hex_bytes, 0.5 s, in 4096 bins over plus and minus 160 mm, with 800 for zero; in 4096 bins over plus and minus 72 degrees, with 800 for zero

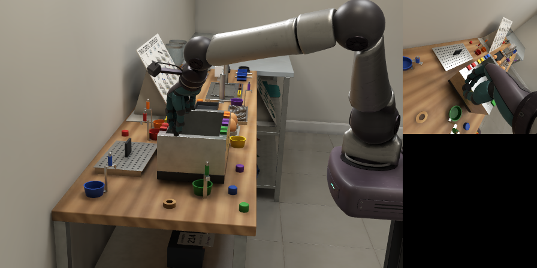R -49 420 1278, 0 100 0, -35 0 94, 16, tips 15 32 124, 24 64 125, 6 63 126, -10 42 57, -21 41 52. Base. Camera 593, 1 33 95, 100 -3 0

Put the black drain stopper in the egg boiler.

5C8D7FA048077FF9A2FC58047E480580580980C80080080080380D801800800800800800800
